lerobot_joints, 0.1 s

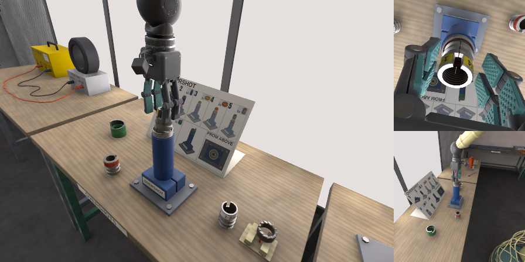R joints 151 5 -33 105 15 -49 -12, 640 -533 287, 0 0 -100, 49 87 0, 58. Torso joints 621. Camera 209 -712 520, 83 16 -53, 23 -97 7
{"j1.pos": 151.4, "j2.pos": 5.0, "j3.pos": -32.6, "j4.pos": 105.1, "j5.pos": 14.7, "j6.pos": -49.0, "j7.pos": -12.0, "grip.pos": 52, "t1.pos": 620.9}

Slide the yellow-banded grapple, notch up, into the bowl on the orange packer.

{"j1.pos": 150.8, "j2.pos": 5.3, "j3.pos": -32.6, "j4.pos": 104.1, "j5.pos": 14.6, "j6.pos": -50.6, "j7.pos": -11.8, "grip.pos": 52, "t1.pos": 620.9}
